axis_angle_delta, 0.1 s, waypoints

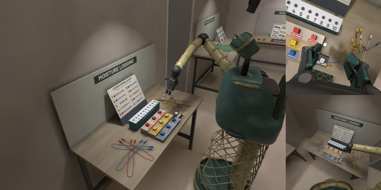R 629 -88 260, 23 -1 -97, -11 -99 -1, 78. Base. Camera 211 1427 1166, 36 -77 -52, -92 -40 -5

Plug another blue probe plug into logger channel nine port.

position: 1.0 -2.7 0.3; rotation: -0.17 -0.64 -0.75 6.9
base: 0.0 0.0 0.0
